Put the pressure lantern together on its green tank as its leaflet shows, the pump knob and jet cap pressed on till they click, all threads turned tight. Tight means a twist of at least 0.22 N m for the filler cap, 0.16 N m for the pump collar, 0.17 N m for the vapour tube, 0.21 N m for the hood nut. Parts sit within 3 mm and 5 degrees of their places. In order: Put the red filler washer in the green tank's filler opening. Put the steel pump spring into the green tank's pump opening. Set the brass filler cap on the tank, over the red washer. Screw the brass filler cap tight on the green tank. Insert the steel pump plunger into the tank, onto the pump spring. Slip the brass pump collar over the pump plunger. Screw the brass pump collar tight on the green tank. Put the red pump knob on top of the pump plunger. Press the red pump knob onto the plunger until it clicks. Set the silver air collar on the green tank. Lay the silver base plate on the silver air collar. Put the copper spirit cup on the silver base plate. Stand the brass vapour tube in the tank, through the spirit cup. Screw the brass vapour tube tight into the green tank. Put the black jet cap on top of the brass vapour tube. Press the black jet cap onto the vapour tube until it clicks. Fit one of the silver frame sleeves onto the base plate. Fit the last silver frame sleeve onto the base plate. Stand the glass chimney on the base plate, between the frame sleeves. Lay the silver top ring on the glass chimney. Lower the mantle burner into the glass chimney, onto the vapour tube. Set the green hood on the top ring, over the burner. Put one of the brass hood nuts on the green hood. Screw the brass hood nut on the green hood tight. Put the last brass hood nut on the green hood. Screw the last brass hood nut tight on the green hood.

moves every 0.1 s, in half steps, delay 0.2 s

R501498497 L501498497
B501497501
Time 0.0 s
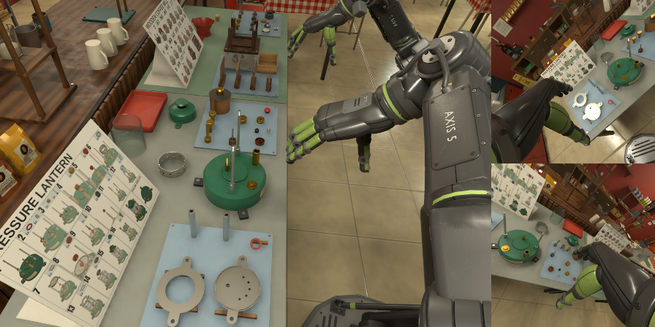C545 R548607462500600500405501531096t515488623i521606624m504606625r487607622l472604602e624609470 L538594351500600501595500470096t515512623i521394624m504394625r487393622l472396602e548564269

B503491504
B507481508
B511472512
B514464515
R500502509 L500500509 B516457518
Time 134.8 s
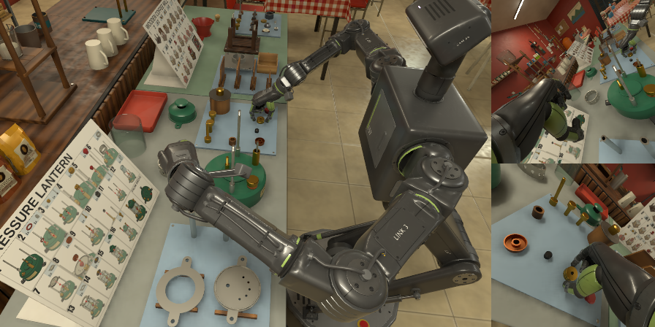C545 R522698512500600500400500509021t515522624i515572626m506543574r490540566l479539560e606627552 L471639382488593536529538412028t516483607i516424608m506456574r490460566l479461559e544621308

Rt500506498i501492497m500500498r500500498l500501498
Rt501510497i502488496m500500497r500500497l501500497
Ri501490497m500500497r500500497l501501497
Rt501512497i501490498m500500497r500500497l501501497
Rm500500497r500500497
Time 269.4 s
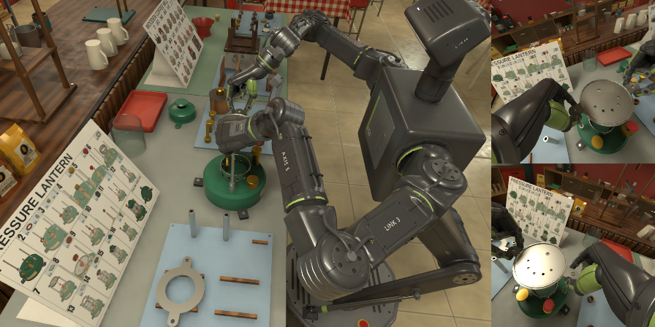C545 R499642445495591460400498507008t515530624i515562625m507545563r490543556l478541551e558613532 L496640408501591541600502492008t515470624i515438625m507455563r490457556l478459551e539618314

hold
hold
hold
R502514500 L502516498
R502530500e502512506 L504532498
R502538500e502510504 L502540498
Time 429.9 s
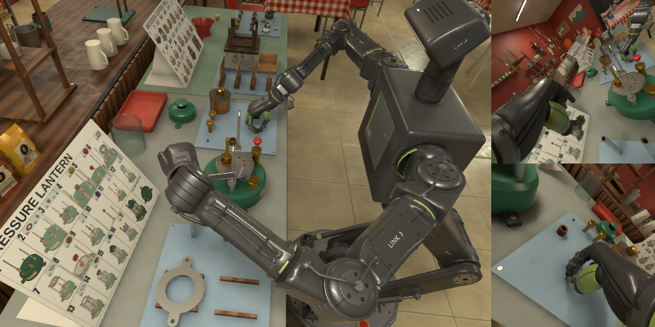C545 R518698496500600500400500494009t515533624i524557626m506557625r490540564l479540558e593627550 L471639382488592537529539413024t515480624i515426625m507456574r490460566l478461560e543628309

Rl500500498
R502490500m500497499r500501498l500501498
R502482500t500506499
R502476500r500501499l500501499
R502472498t500506498r500501499l500500499
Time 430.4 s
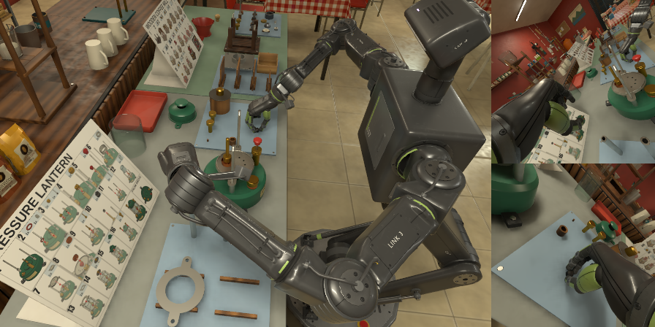C545 R518697496500600500400500494009t515533624i524557625m506557625r490541560l479540555e593627550 L471639382488592537529539413024t515480624i515426625m507456574r490460566l478461560e543628309

R502462500m500496499
R502452500r500501499
R502436500m500496498
R502422500t500507498l500500499
R502414498
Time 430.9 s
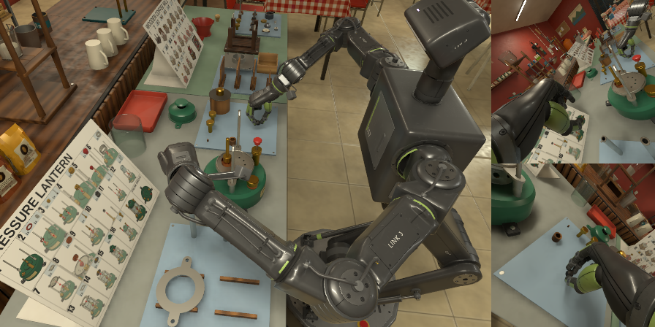C545 R518687496500600500400500494009t515533624i524557625m506557626r490542559l478541554e596625551 L471639382488592537529539413024t515480624i515426625m507456574r490460566l479461560e543628309

R502412496r499500499
R505416490502498500500i500496499
R508422477
R511434459500496498500e471474494
R515448443500494498500e461466489
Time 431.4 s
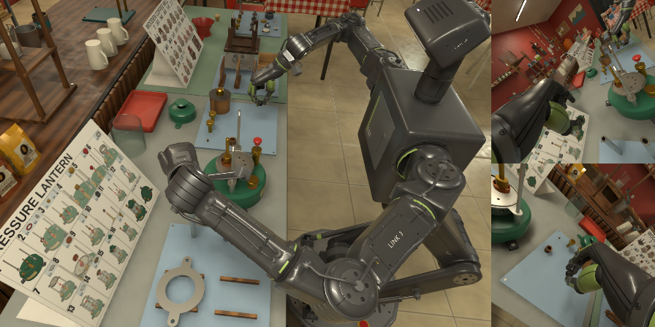C545 R518664494500600500400500494009t515533624i524557625m507557625r490542558l478541553e597621551 L471639382488592537529539413024t515480624i515426625m507456574r490460566l479461560e543628309

R518462430500492500500
R519474422500492500500
R519480418500492500500
R515480416500492500500
R507480415500492500500
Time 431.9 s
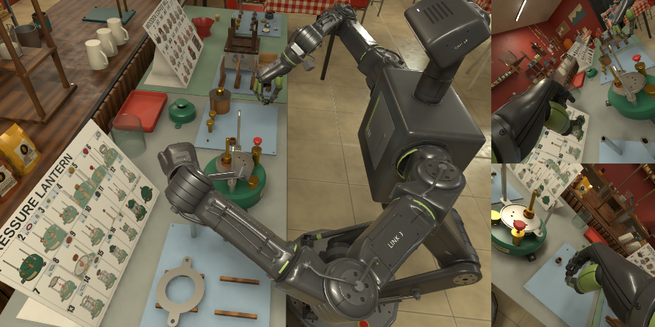C545 R522653477500600500401500488009t515533624i524557625m507557625r489542558l478541553e586613548 L471639382488592537529539413024t515480624i515426625m507456574r490460566l479461560e543628309

R499478416500490500500
R485478419498490500500e431462446
R473478424498490500500
R462478431500490500500
R452480436500490500500
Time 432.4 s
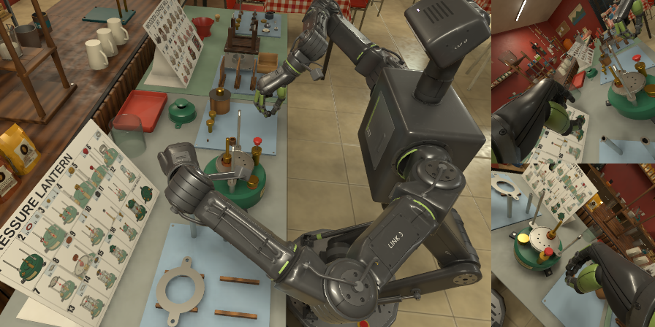C545 R521648454500600500402500479009t515533624i524557625m507557625r489542558l478541553e566603535 L471639381488592537529539413024t515480624i515426625m507456574r490460566l479461560e543628309

R443480441498492500500
R439480447498492500500
R438480451500492502500t501507498r500500499l501501499
R438484455500492502500e468492449
R444492461498492502500
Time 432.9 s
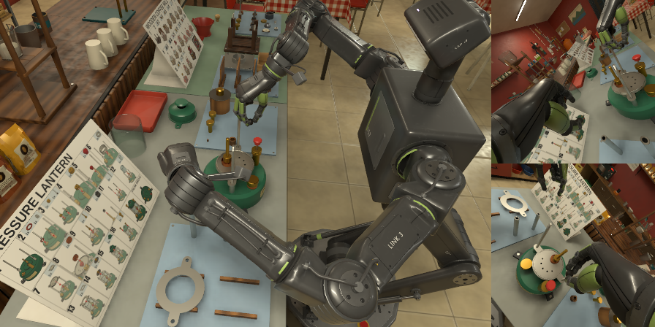C545 R506643437501600500404501471009t515533624i524557625m507557625r489542558l478541553e551599519 L471640381488592537529539413024t515480624i515426625m507456574r490460566l479461560e543628308

R455500470498494502500
R470514480
R483524489
R494524497
R500518500
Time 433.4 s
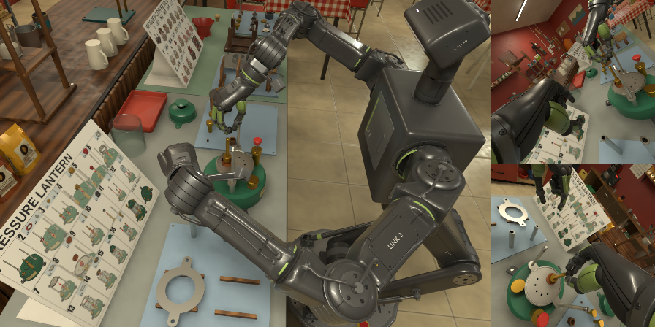C545 R493644427501600500406501466008t515533624i524557625m507557625r490542557l479541552e543599508 L471640381488592537529539413024t515480624i515426625m507456574r490460566l479461560e543628308

R502510502
hold
R502498502500498500500
R502498502
hold
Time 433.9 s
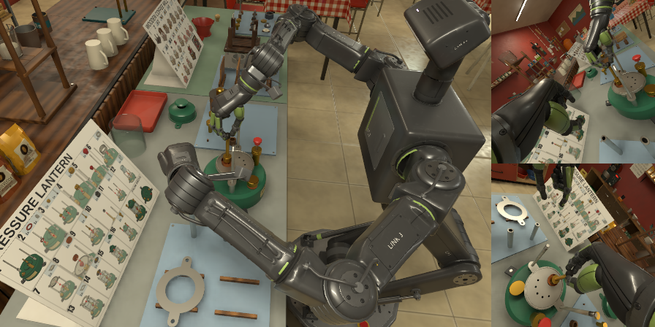C545 R492647427500600500406500466008t515533624i524557625m507557625r490542557l479541552e542602508 L471639381488592537529539413024t515480624i515426625m507456574r490460566l478461560e543628308

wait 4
R504498504
hold
R502498504
hold
hold
R502498504500500502500
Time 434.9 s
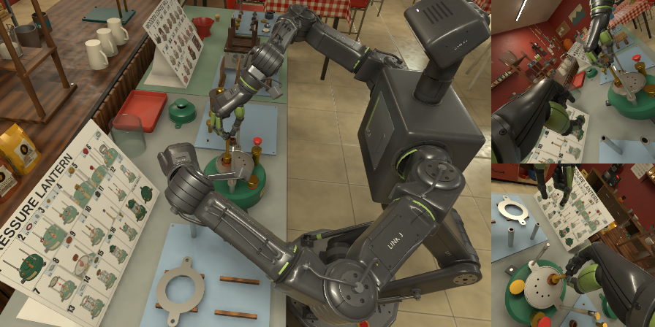C545 R492648427500600500406500465008t515533624i524557625m507557625r490542557l479541552e542602508 L471640381488592537529539413024t515480624i515426625m507456574r490460566l479461560e543628308

hold
R502498504500500502500
hold
hold
hold
hold
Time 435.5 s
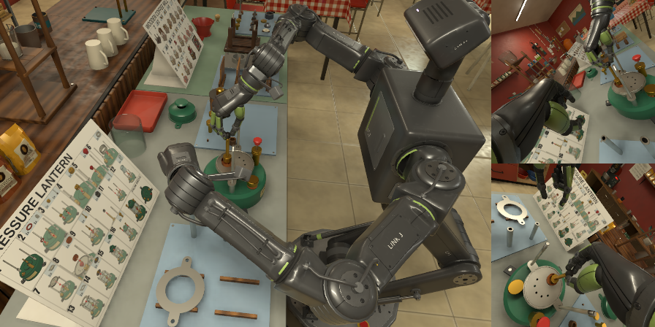C545 R492648428499600500406499465008t515533624i524557625m507557625r490542557l479541552e542602509 L471639381488592537529539413024t515480624i515426625m507456574r490460566l479461560e543628308

hold
R502500500502500502500
R502502500
R502502502502500502500
R502502502
R502502502
R502504502
hold
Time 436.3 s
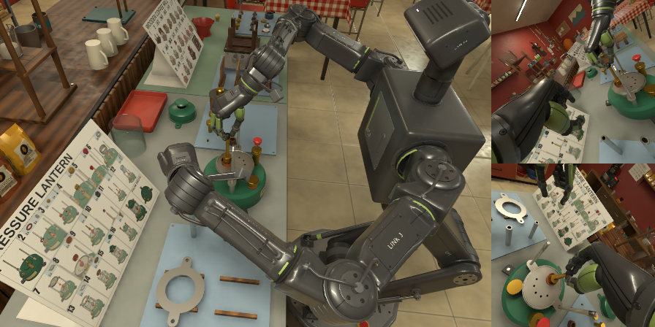C545 R492648428498600502406499465008t515533624i524557625m507557625r490542557l479541552e542602508 L471640381488592537529539413024t515480624i515426625m507456574r490460566l478461560e543628308

R502502502
R502504502
R502504502
R502502502
hold
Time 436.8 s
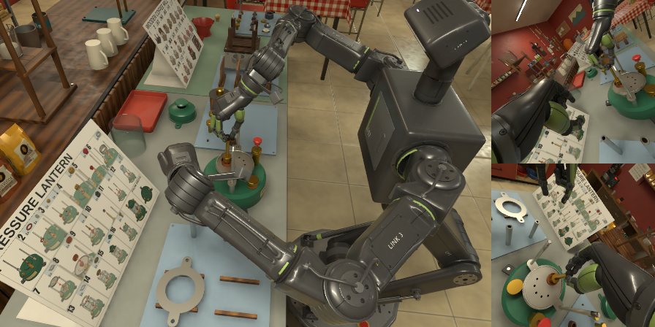C545 R492650428498600502406499465008t515533624i524557625m507557625r490542557l479541552e542603508 L471639381488592537529539413024t515480624i515426625m507456574r490460566l478461560e543628308

hold
R502498502
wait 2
Rt502511497i498494498m499494498
R502500502t502517495i498492497m499492497
Rr500501499
R502502502i498491496l500500499
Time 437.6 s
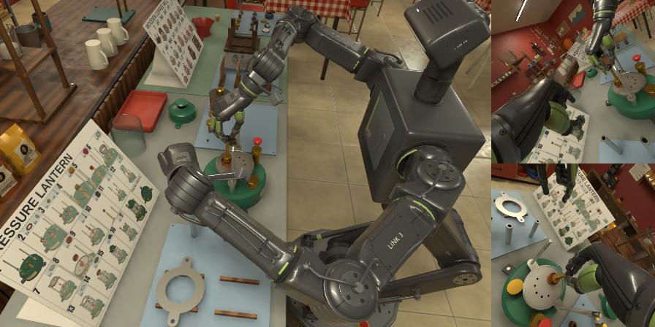C545 R492651428498600502406499465008t516533624i524556625m506556625r490542557l479541552e542603508 L471639381488592537529539413024t515480624i515426625m507456574r490460566l479461560e543628308

hold
R502504502t501517494i498492497
R502506502
R502506502
R502506502
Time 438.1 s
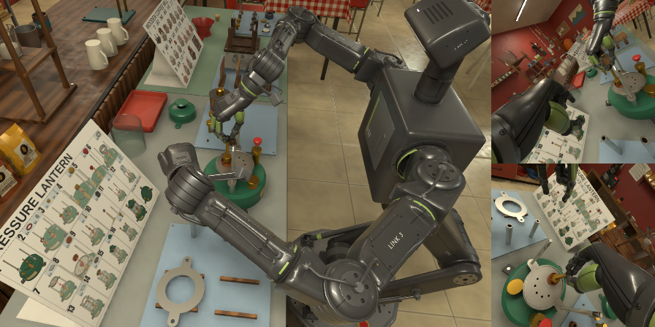C545 R492651427498600502406499465007t516534624i524556625m506555625r490543556l478541551e542603508 L471639381488592537529539413024t515480624i515426625m507456574r490460566l479461560e543628308

hold
R500504502
R500502502
R502498502
R502496502
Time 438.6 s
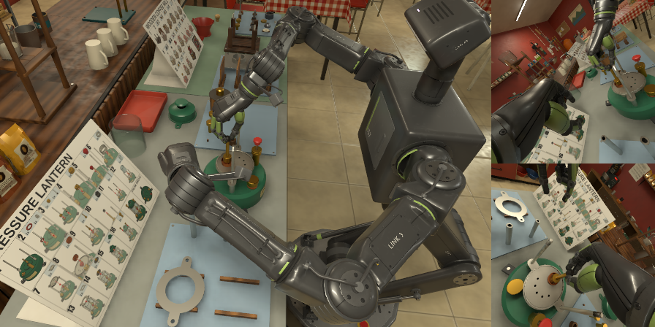C545 R492651428498600502406499465006t515534624i524556625m506555625r490543556l478541551e542604508 L471639381488592537529539413024t515480624i515426625m507456574r490460566l479461560e543628309

R502496502
hold
hold
Rt501512496i498493497m500495497
Rt500504499i499498499m500498499
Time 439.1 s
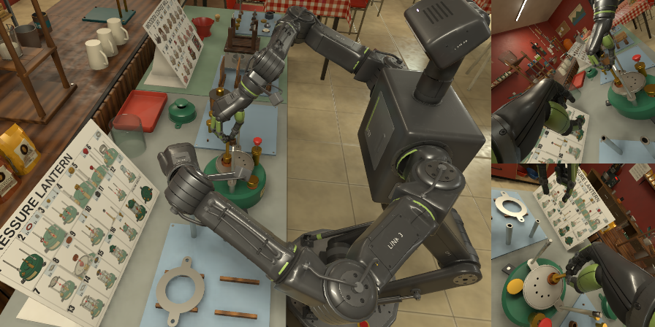C545 R492651428498600502406499465006t515535624i524557625m506555625r490543556l478541551e542603508 L471640381488592537529539413024t515480624i515426625m507456574r490460566l479461560e543628309

Rt500499500i500501500m500501500
Rt500497500i500503500m500503500
Rt500496500i500505500m500505500
Rt500491500i500510500m500512500r500499502l500500503
Rt500494500i500508500m500510500r500497504l500499503
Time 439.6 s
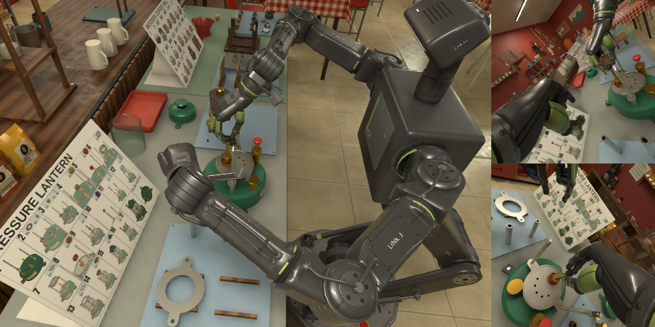C545 R492651428498600502406499465011t515532624i524559625m506557625r490543556l478541551e542603508 L471639381488592537529539413024t515480624i515426625m507456574r490460566l479461560e543628308

Rt500498500i500504500m500506500r500498506l501498506
Rr500499503l500499504
Rr500500502l500500503
Rr500500502l500500502
Rr500501503
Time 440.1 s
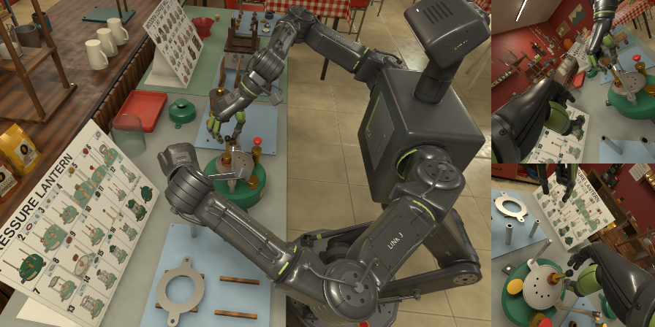C545 R492651428498600502406499465026t515526624i524567625m506568625r490540562l478540557e542603508 L471639381488592537529539413024t515480624i515426625m507456574r490460566l479461560e543628308

Rr500500502
Rr500500502l501500501
hold
Rt500505500i500495500m500495500
R502494502
R502488502t500505500i499495500m501495500
R502486502t500504500i499495500m501495500
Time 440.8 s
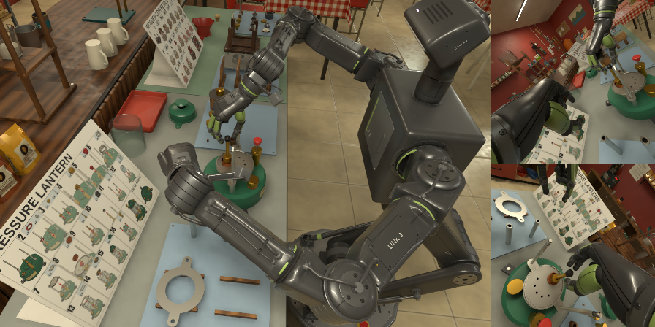C545 R492651428498600502406499465021t515529624i524565625m506565625r490541566l479540559e542603508 L471640381488592537529539413024t515480624i515426625m507456574r490460566l479461560e543628308

R502488500t500504500i500495500m500495500
R502488500t500504500i500495500m500495500e502490498
R502488502t500504500i500495500m500495500
Rt499504500i500495500m500495500
Rt499504500i500494500m500495500
